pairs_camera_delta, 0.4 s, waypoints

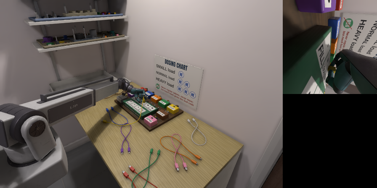R 21 64 1179, 42 83 -37, 88 -26 41, 0, tips 14 39 103, 19 61 102, 7 32 70, -8 28 64, -17 30 56. Base. Camera 693, -3 -87 -49

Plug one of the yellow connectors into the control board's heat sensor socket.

position x=+1 y=+4 z=+1 rotation rx=-0.6 ry=-0.2 rz=+0.3 thumb thumb_x=+9 thumb_y=+29 thumb_z=-27 index index_x=+8 index_y=-29 index_z=-26 middle middle_x=+0 middle_y=+0 middle_z=+0 ring ring_x=+0 ring_y=+0 ring_z=-1 little little_x=+0 little_y=+0 little_z=+1 | base forward=+0 left=+0 turn_left=+0.0
